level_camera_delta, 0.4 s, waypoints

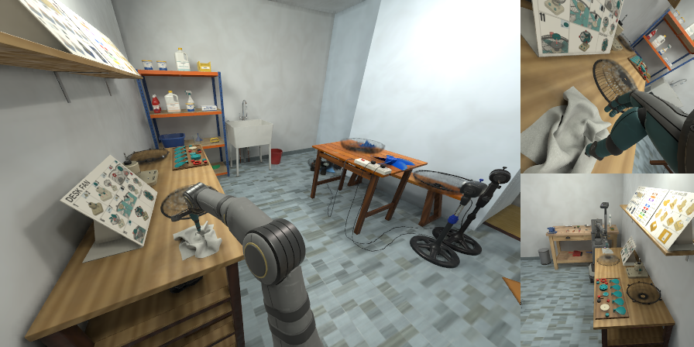R -251 483 525, 0 100 0, -50 0 87, 60, tips 12 3 104, 18 76 105, 3 76 105. Base. Head -30 27. Camera 571, 0 45 89, 100 0 0

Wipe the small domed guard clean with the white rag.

R506503510500500500499t500500500i500499500m500500500 B500500500
